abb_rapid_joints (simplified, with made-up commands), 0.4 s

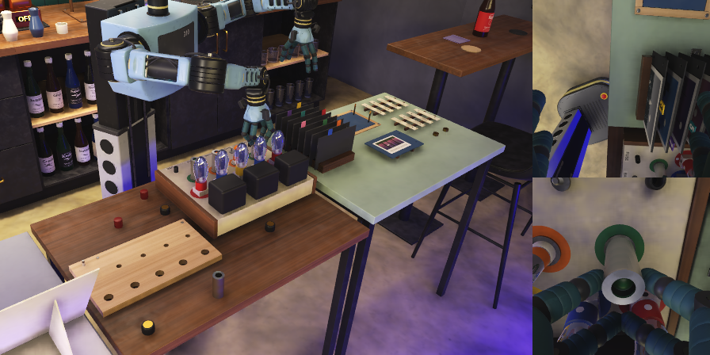R joints 95 1 -109 97 84 -73 33, 379 73 135, 14 -2 -99, 42 91 4, 22, tips 18 -18 130, 19 20 131, -19 5 126, -19 -5 126. L joints 101 90 -85 117 -83 104 6, 372 400 305, 0 0 -100, 93 -37 0, 112, tips 19 66 131, 19 -66 131, -19 -66 131, -19 66 131. Torso joints 732. Base. Camera 971 -1296 952, -32 78 -54, 91 41 7
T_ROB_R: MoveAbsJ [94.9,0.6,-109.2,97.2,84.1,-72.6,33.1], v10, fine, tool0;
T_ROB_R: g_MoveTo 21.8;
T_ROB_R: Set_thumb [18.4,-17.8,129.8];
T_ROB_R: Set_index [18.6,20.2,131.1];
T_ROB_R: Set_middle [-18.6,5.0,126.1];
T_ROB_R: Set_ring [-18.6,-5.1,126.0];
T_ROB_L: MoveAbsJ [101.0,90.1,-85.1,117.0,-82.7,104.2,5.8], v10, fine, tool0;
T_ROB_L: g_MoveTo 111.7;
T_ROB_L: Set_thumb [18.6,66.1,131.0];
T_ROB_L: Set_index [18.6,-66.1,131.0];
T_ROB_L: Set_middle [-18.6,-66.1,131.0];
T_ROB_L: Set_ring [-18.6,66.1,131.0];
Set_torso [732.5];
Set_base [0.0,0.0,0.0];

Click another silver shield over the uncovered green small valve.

T_ROB_R: MoveAbsJ [95.0,1.1,-108.6,97.6,84.6,-72.8,32.9], v10, fine, tool0;
T_ROB_R: g_MoveTo 36.3;
T_ROB_R: Set_thumb [18.8,-26.6,130.1];
T_ROB_R: Set_index [18.6,29.1,131.4];
T_ROB_R: Set_middle [-18.6,19.2,128.7];
T_ROB_R: Set_ring [-18.6,-18.4,128.6];
T_ROB_L: MoveAbsJ [101.1,90.2,-85.0,117.1,-82.6,104.2,5.9], v10, fine, tool0;
